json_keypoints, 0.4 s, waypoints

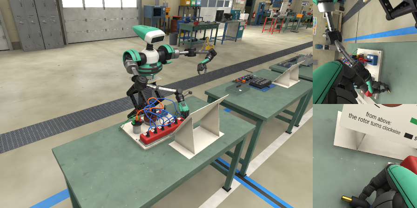R 578 -10 19, 7 17 -98, 92 -39 0, 5, tips 14 31 125, 17 57 126, 6 45 63, -10 43 56, -22 42 51. L 449 291 306, 47 -31 -82, 55 84 0, 16, tips 15 -25 124, 15 -69 125, 6 -43 74, -10 -40 66, -21 -39 59. Base. Camera 1501 -1133 917, -67 57 -48, 63 78 4
{"right": {"points": [569.9, -30.7, 136.6, 567.0, -5.4, 18.7, 589.7, -15.1, 18.6], "thumb": [14.5, 31.3, 124.7], "index": [16.6, 57.3, 126.2], "middle": [6.5, 44.7, 62.8], "ring": [-9.9, 42.6, 56.4], "little": [-21.9, 42.0, 50.9]}, "left": {"points": [391.7, 328.9, 405.0, 458.3, 306.3, 306.2, 438.7, 276.5, 306.3], "thumb": [14.6, -25.2, 124.0], "index": [15.2, -68.7, 125.4], "middle": [6.4, -43.2, 74.1], "ring": [-10.3, -39.9, 66.2], "little": [-21.1, -39.4, 59.4]}, "base": [0.0, 0.0, 0.000]}

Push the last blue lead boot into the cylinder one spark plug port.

{"right": {"points": [574.0, -13.4, 134.3, 571.3, 11.3, 16.5, 590.2, 4.8, 16.4], "thumb": [13.4, 42.1, 121.7], "index": [18.0, 47.2, 122.9], "middle": [6.5, 44.7, 63.8], "ring": [-10.2, 43.1, 56.6], "little": [-21.3, 41.2, 51.4]}, "left": {"points": [391.6, 328.7, 405.1, 458.3, 306.1, 306.3, 438.6, 276.2, 306.3], "thumb": [14.6, -24.6, 124.0], "index": [14.7, -67.9, 125.4], "middle": [6.4, -43.5, 74.0], "ring": [-10.4, -39.7, 66.1], "little": [-21.0, -39.5, 59.0]}}
